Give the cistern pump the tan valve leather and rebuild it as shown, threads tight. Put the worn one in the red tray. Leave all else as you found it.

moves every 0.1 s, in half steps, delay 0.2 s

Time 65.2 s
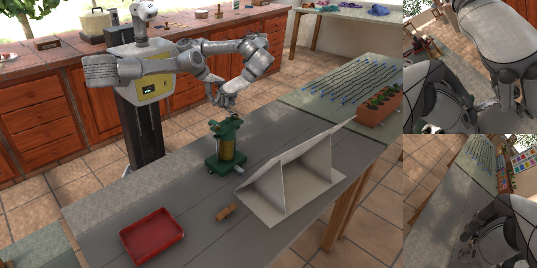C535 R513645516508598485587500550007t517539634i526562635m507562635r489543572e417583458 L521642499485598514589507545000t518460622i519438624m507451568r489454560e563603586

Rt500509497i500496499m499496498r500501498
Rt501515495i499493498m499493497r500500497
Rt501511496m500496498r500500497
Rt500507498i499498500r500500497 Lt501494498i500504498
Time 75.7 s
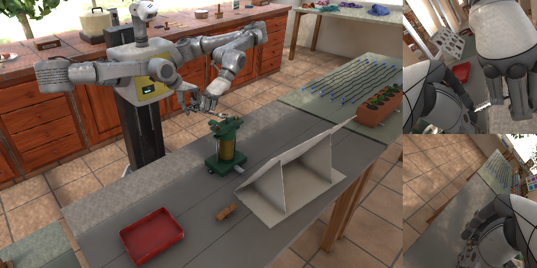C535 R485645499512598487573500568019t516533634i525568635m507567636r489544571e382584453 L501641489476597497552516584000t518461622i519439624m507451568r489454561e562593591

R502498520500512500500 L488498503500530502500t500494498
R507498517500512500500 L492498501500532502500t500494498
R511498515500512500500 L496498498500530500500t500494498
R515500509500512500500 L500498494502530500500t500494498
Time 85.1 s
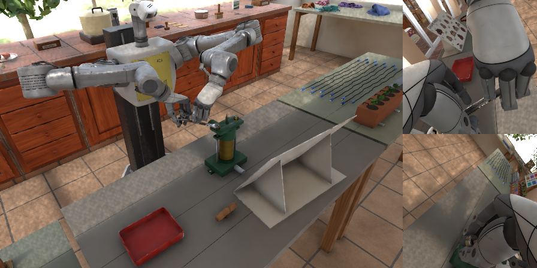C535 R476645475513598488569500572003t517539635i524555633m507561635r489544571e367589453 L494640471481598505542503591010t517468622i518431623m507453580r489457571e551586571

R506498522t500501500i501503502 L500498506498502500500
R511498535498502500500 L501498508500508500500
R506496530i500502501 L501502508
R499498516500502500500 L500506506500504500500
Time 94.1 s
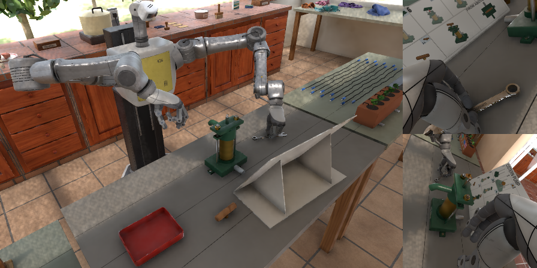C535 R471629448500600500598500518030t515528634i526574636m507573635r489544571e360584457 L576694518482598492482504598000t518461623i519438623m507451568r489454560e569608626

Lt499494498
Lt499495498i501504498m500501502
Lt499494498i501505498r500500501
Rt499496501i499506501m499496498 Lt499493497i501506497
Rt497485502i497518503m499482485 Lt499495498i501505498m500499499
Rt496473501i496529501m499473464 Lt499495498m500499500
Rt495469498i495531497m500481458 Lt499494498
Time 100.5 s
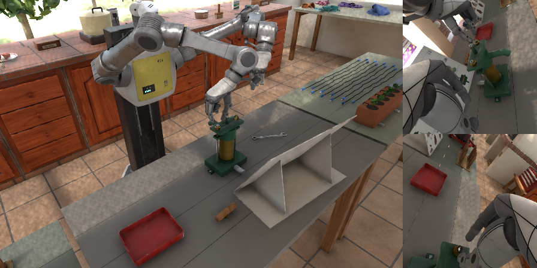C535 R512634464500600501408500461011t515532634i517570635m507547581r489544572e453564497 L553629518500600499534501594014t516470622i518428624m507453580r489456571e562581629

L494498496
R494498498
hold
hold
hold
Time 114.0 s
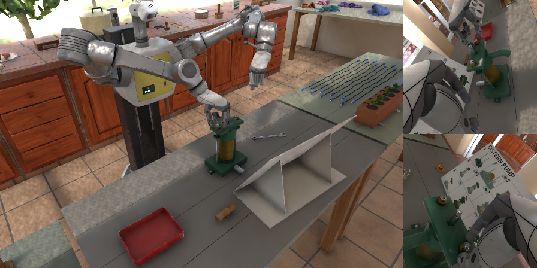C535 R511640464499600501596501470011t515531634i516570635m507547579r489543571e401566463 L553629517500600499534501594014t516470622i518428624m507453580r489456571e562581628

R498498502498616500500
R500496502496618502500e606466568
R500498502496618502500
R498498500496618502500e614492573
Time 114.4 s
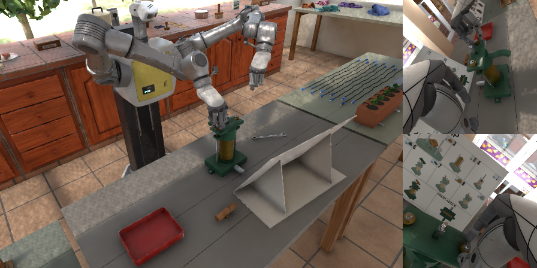C535 R511640464501600502548501412011t515531634i516570635m507547580r489543571e412559471 L553629517500600500534500594014t516470622i518428624m507453580r489456571e562581628

R496498500498618502500
R496496500498618502500e607524566
R498498502498618504500e605536566
R498498502498618504500
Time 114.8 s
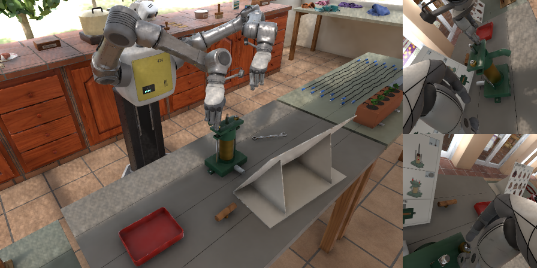C535 R511640463502600501467501406011t515531634i516570635m507547580r489543571e432556484 L553629517500600499534501594014t516470622i518428624m507453580r489456571e562581628

R498498504498592504500
R496498502498548502500
hold
hold
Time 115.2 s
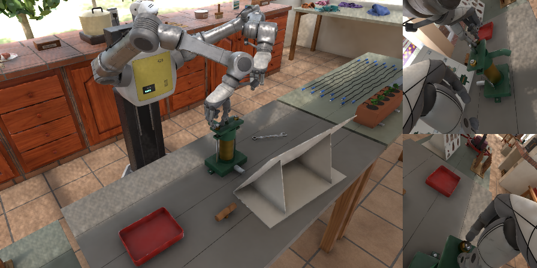C535 R512640464500600500413500450011t515531634i516570635m507547580r489543571e449564493 L553629517500600499534501594014t516470622i518428624m507453580r489456571e562581628

hold
hold
hold
R498502500
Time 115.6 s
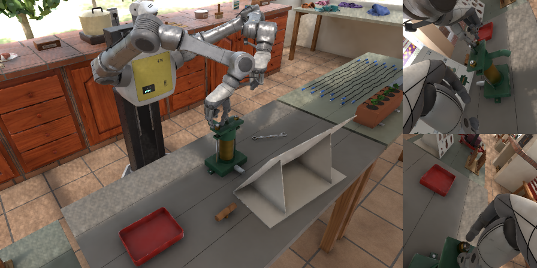C535 R512640464500600499412500452011t515531634i516570635m507547580r489543571e451564494 L553629517500600499534501594014t516470622i518428624m507453580r489456571e562581628

hold
hold
hold
Rt500504500i500497500
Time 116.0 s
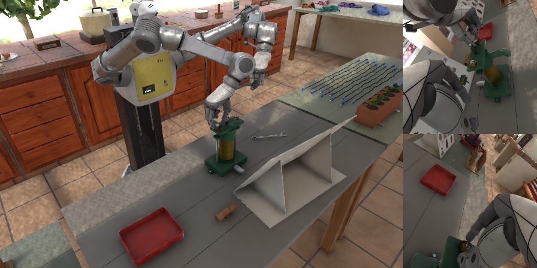C535 R512640464500600499412500452011t515531634i516570635m507547580r489543571e451565494 L553629517500600499534501594014t516470622i518428624m507453580r489456571e562581628

Rt501505500i501495500
Rt501505500
R496498500500502500500t501505500i501495500
Rt501505500i499500500
R498498500500498500500t500501499i500498499
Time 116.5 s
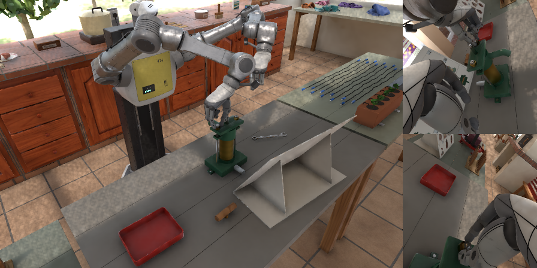C535 R512640464500600499412500452005t516536634i517567636m507547580r489543571e451565494 L553629517500600499534501594014t516470622i518428624m507453580r489456571e562581628

R498500500500490500500t501505498i501493498m500500499r500500499
R496500500500480500500t500505498i501491498m500500497r500500497
R496498500500464500500t500505499i501492498m500500496e484484497
R496498500500450500500t500505499r500500497
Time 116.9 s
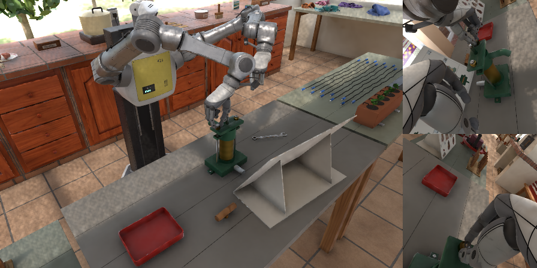C535 R512640464500600499414499448002t517539634i517565635m507547580r489543571e451565494 L553629517500600499534501594014t516470622i518428624m507453580r489456571e562581628

R496498500500426498500t500506498i501492497m500500497r500501497
R498500500502404498500t500509497i501490497m500500497
R496498500502394498500t500510497i502489497m500500497r500501497e421468458
R496498500500392498500t500511497m500500497r500501497
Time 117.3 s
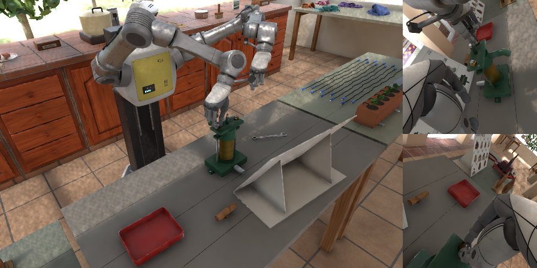C535 R512640463500600499444499417001t517539634i517564635m507547575r489544566e444559492 L553629517500600499534501594014t516470622i518428624m507453580r489456571e562581628

R498500500500390498500t500512496i502488496m500500497
R498500500502390498500t500514495i502486495m500500497r500501497e406508431
R498500500502392498500t500514496m500500497
R496500500502392498500t500514496m500500497r500501498e411530433
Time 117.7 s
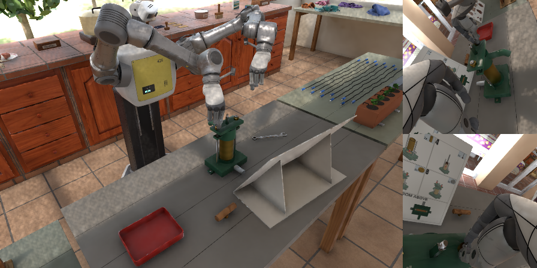C535 R512640464499600499519499402000t517539634i517563635m507548572r489545563e426554482 L553629517500600499534501594014t516470622i518428624m507453580r489456571e562581628

R498500500502392498500t500514496m500501498
R498500500504392498500t500514495
R498500498504400498500t500514495m500501499e455536463
R498500498504408498500t500514495e471546464
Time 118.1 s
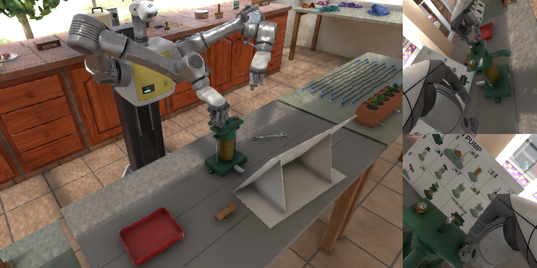C535 R512640464499600499582500443000t517539634i517563635m507548568r489546561e408558470 L553629517500600499534501594014t516470622i518428624m507453580r489456571e562581628

R500500500502412498500t500513496e484588443
R500500500502412498500t500513495e497626430
R498500498502408500500t500514495
R498500498502402502500t500515495i502488496
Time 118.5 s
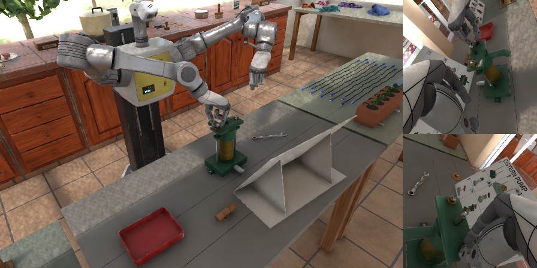C535 R512640464500600499600500506002t516538634i517562635m507549568r489546561e400569461 L553629518500600499534501594014t516470622i518428624m507453580r489456571e562581628

R500500502502394502500t500514496
R500500500504390502500t500514496
R500500500504390502500t500514495e616556521
R500500502502390502500t500515495
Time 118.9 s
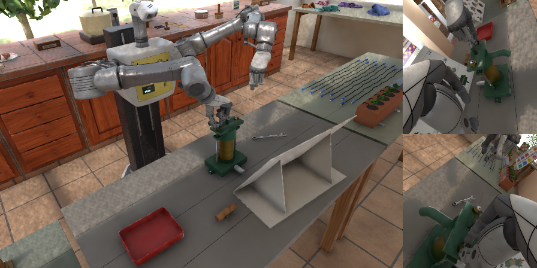C535 R511640463501600499571500570002t516538634i517562635m507549568r489546561e407590453 L553629517500600499534501594014t516470622i518428624m507453580r489456571e562581628

R500500502500400504500t500514495
R498500504500438504500t500514496i502486495
R498500504500476504500t500513496
Rt500514495
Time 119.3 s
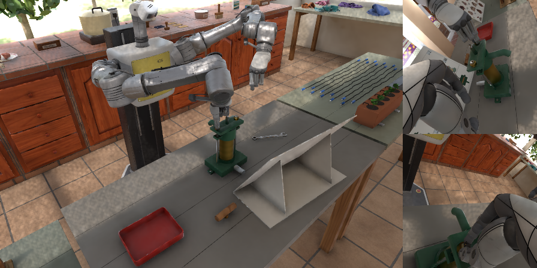C535 R512640463501600500507499600001t517539634i517563636m507549568r489546561e428599458 L553629517500600499534501594014t516470622i518428624m507453580r489456571e562581628

Rt500514495
Rt500510497i502491497
Rt500503499i501497499
R498500502500498502500t500499500i500501500
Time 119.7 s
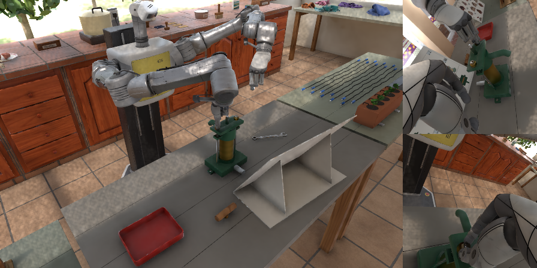C535 R512640463500600501502499600001t517539634i517563635m507549568r489546561e432599460 L553629517500600499534501594014t516470622i518428624m507453580r489456571e562581628

R498498502500500500500
R498498502500512500500t500499500i499501500e496494498
R496498500498552500500
R494498500498592500500t499498500i499504500e405480459
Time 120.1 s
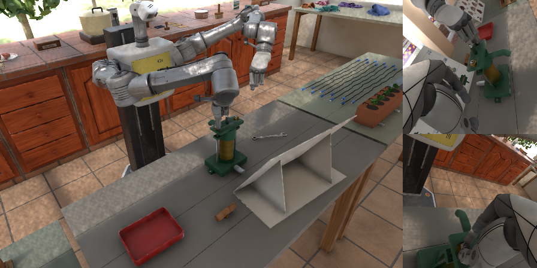C535 R512640464500600501503499600004t516536634i517564636m507549568r489546561e433599460 L553629517500600499534501594014t516470622i518428624m507453580r489456571e562581628

R492498499500614500500t499495500i499505500m500500502r500499503
R492496501502618498500t499494500m500498507r500499506e388456475
R496496502502614496500t500497500m500499505r500499506e403440491
R498498502500610496500i500501500m499499507r500499506
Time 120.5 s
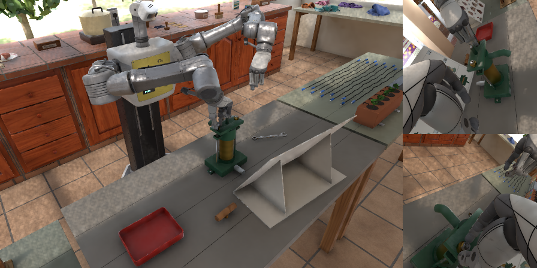C535 R512640463498600499562502578010t516533635i516568636m507549569r489546562e416595454 L552629517500600499534501594014t516470622i518428624m507453580r489456571e562581628

R498498502500602496500t500501500m499501504r500498505e452416524
R496498504500594496500m499501504e475410536
R496496502500592496500m500500502
R496496502500592498500m500500502
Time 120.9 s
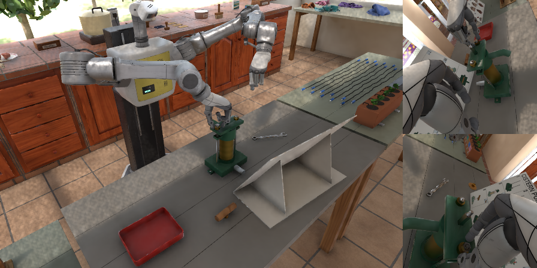C535 R512640463499600500599501515012t515531634i516570636m507548576r489544570e401580455 L553629517500600499534501594014t516470622i518428624m507453580r489456571e562581628

R498498502500594498500m500500502
R500498502498602498500m500500502e551468532
R500498500496612500500
R500498502496618500500e595464557
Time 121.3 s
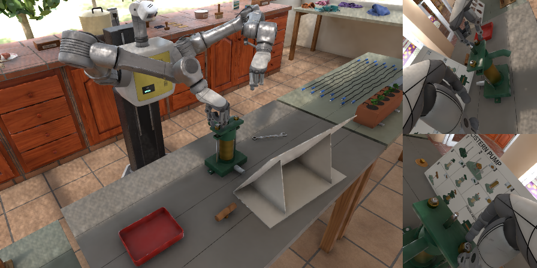C535 R511640464500600502587501451011t515531635i516570636m507548579r489543571e402567462 L553629517500600500534501594014t516470622i518428624m507453580r489456571e562581628

R498498502496618500500
R498496500496618500500e612480570
R498496500498620502500
R498496500498620504500e614504575
